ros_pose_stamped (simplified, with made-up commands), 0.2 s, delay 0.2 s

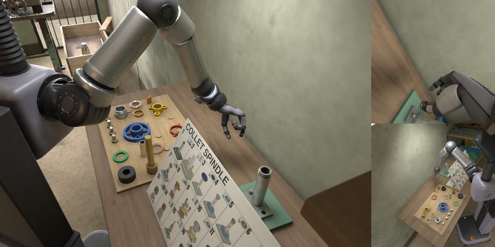R 350 -483 155, -39 -27 -88, 56 -83 1, 17, tips 13 19 104, 13 60 105, 5 36 62, -9 34 55. Base. Camera -319 -584 730, 72 30 -62, 37 -93 -1
pose: {position: {x: 0.3500, y: -0.4826, z: 0.1549}, orientation: {x: 0.928, y: 0.280, z: -0.232, w: 0.077}}
gripper: {position: 0.0170}
thumb: {thumb_x: 0.0129, thumb_y: 0.0187, thumb_z: 0.1044}
index: {index_x: 0.0132, index_y: 0.0600, index_z: 0.1051}
middle: {middle_x: 0.0051, middle_y: 0.0365, middle_z: 0.0624}
ring: {ring_x: -0.0086, ring_y: 0.0336, ring_z: 0.0551}
base: {forward: 0.0000, left: 0.0000, turn_left: 0.000}

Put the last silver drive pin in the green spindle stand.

pose: {position: {x: 0.4153, y: -0.3901, z: 0.1876}, orientation: {x: 0.854, y: 0.496, z: -0.132, w: 0.085}}
gripper: {position: 0.0174}
thumb: {thumb_x: 0.0130, thumb_y: 0.0184, thumb_z: 0.1044}
index: {index_x: 0.0131, index_y: 0.0592, index_z: 0.1051}
middle: {middle_x: 0.0056, middle_y: 0.0369, middle_z: 0.0626}
ring: {ring_x: -0.0086, ring_y: 0.0336, ring_z: 0.0552}
